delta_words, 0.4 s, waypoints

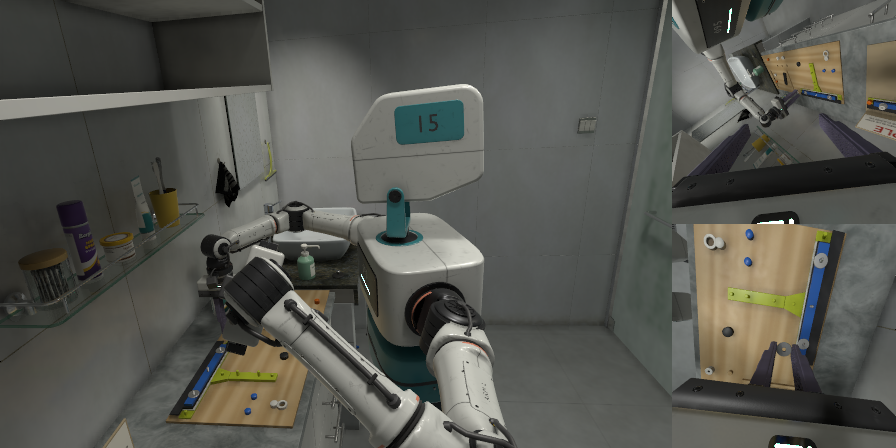R -347 654 1015, 1 100 0, -99 1 11, 27. L -171 340 619, -28 49 83, -31 77 -56, 128. Base. Camera 765, -2 33 94, 100 7 0

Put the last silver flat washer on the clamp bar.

R left 49 down 10 near 67 tipleft 1 close 8 L right 0 tipaway 0 B500500500
